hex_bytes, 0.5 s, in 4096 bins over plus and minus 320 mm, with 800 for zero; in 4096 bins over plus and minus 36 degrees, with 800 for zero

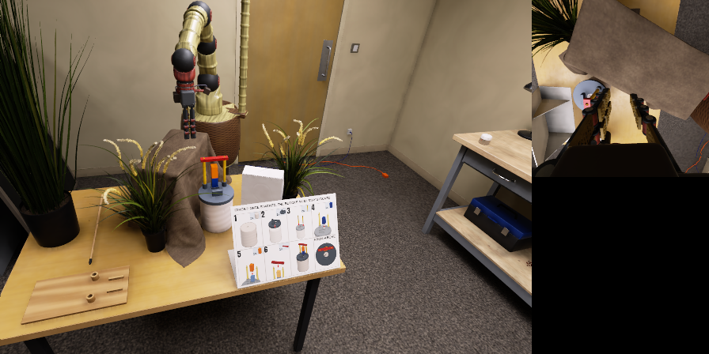R -276 537 1142, 1 100 -1, -37 1 93, 36. Base. Camera 943, 4 54 84, 100 -7 0

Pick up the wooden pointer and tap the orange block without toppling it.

9FCA3C7B780480C61CBF6800800800
